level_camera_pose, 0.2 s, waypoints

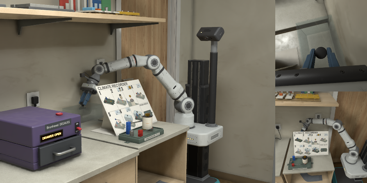R -328 410 2178, -37 84 -40, -72 1 69, 29. Camera 555, 0 15 99, 100 0 0
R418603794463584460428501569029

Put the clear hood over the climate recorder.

R428587800462584460428500569000
